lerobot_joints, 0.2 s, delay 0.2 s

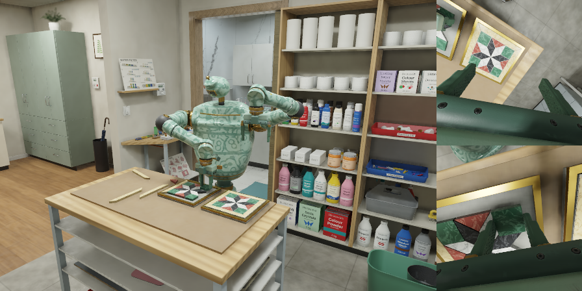R joints 104 5 -113 92 119 -80 124, 432 18 932, 0 0 -100, 30 95 0, 48. L joints 126 48 -94 89 162 -137 96, 482 285 1218, 0 0 -100, 0 100 0, 110. Torso joints 341. Base. Camera 1872 508 1555, -93 -27 -26, -28 96 0
{"right_j1.pos": 103.8, "right_j2.pos": 5.4, "right_j3.pos": -113.2, "right_j4.pos": 92.2, "right_j5.pos": 119.3, "right_j6.pos": -79.7, "right_j7.pos": 124.3, "right_grip.pos": 43, "left_j1.pos": 125.8, "left_j2.pos": 47.7, "left_j3.pos": -94.2, "left_j4.pos": 89.2, "left_j5.pos": 161.5, "left_j6.pos": -137.3, "left_j7.pos": 95.7, "left_grip.pos": 100, "t1.pos": 340.9, "forward.pos": 0.0, "left.pos": 0.0, "turn_left.pos": 0.0}

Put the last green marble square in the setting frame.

{"right_j1.pos": 103.1, "right_j2.pos": 5.7, "right_j3.pos": -113.6, "right_j4.pos": 92.1, "right_j5.pos": 118.3, "right_j6.pos": -79.2, "right_j7.pos": 124.0, "right_grip.pos": 34, "left_j1.pos": 125.8, "left_j2.pos": 47.7, "left_j3.pos": -94.2, "left_j4.pos": 89.2, "left_j5.pos": 161.5, "left_j6.pos": -137.3, "left_j7.pos": 95.7, "left_grip.pos": 100, "t1.pos": 341.0, "forward.pos": 0.0, "left.pos": -0.1, "turn_left.pos": 0.0}
